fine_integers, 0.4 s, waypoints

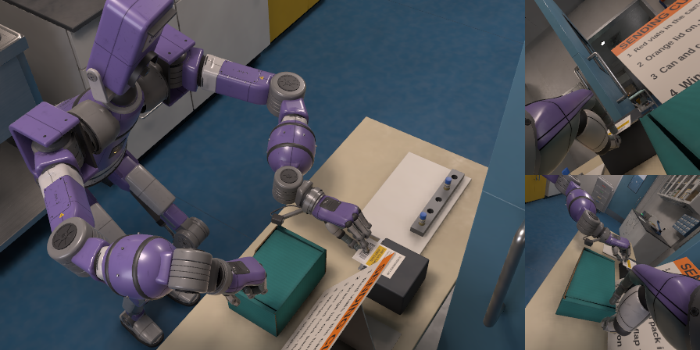R 647 -215 158, 0 1 -100, 31 95 1, 14, tips 15 26 125, 15 67 126, 6 44 74, -10 41 66. L 754 66 80, 69 1 -72, -72 0 -69, 0, tips 16 -38 124, 17 -56 125, 6 -43 72, -10 -41 63. Base. Camera 1150 -732 1275, -44 52 -73, 80 59 -6
64654,-21523,15761,4859,31007,117,1434,1492,2608,12466,1524,6691,12552,633,4393,7428,-1013,4068,6621,75408,6581,8030,-17770,17639,-7091,0,1572,-3812,12354,1654,-5595,12532,640,-4337,7158,-983,-4070,6318,0,0,0

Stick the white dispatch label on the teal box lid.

64692,-21528,15735,4862,31010,116,1463,1445,2603,12470,1470,6764,12570,627,4385,7429,-1012,4068,6631,75814,6522,9750,-17799,17680,-7049,0,1605,-4632,12084,1813,-4555,12176,642,-4346,6683,-982,-4124,5845,1,13,0
